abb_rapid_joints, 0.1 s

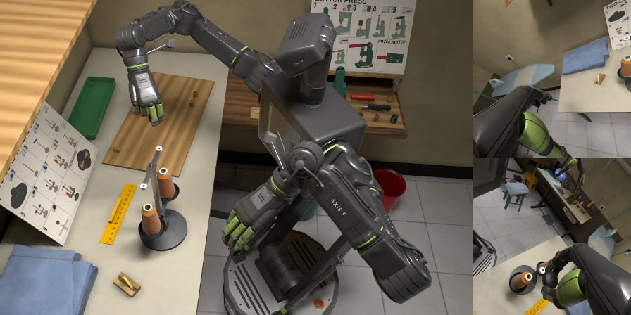R joints 124 59 -99 100 135 -80 -41, 404 -206 417, 1 -2 -100, 8 100 -1, 22, tips 15 28 124, 24 64 125, 6 66 125, -10 43 56, -22 41 51. L joints 124 70 -74 129 98 -101 60, 343 257 447, 0 -1 -100, -100 0 0, 96, tips 15 12 123, 21 -106 124, 4 -106 125, -13 -107 122, -28 -104 102. Torso joints 465. Base. Camera 633 724 1311, -31 -58 -75, -89 45 2
T_ROB_R: MoveAbsJ [124.1,59.4,-98.7,100.2,134.6,-79.5,-41.3], vmax, fine, tool0;
T_ROB_R: g_MoveTo 22.4;
T_ROB_R: Set_thumb [15.3,27.7,124.1];
T_ROB_R: Set_index [23.6,64.0,125.1];
T_ROB_R: Set_middle [6.4,66.2,125.0];
T_ROB_R: Set_ring [-9.9,42.7,55.8];
T_ROB_R: Set_little [-21.7,41.5,50.9];
T_ROB_L: MoveAbsJ [123.9,69.9,-73.8,128.8,97.9,-100.8,59.7], vmax, fine, tool0;
T_ROB_L: g_MoveTo 96.0;
T_ROB_L: Set_thumb [15.1,12.0,123.1];
T_ROB_L: Set_index [21.1,-105.7,124.2];
T_ROB_L: Set_middle [4.0,-106.2,125.3];
T_ROB_L: Set_ring [-12.5,-106.9,121.5];
T_ROB_L: Set_little [-28.1,-104.4,102.2];
Set_torso [465.1];
Set_base [0.0,0.0,0.0];

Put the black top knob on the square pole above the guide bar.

T_ROB_R: MoveAbsJ [120.9,48.7,-98.6,91.8,138.3,-79.4,-49.4], vmax, fine, tool0;
T_ROB_R: g_MoveTo 7.4;
T_ROB_R: Set_thumb [16.1,38.6,121.2];
T_ROB_R: Set_index [22.7,58.5,123.5];
T_ROB_R: Set_middle [6.3,60.8,123.0];
T_ROB_R: Set_ring [-10.1,42.1,56.3];
T_ROB_R: Set_little [-21.0,40.6,51.6];
T_ROB_L: MoveAbsJ [124.0,70.0,-73.8,128.9,98.0,-100.8,59.8], vmax, fine, tool0;
Set_base [0.1,0.0,0.0];
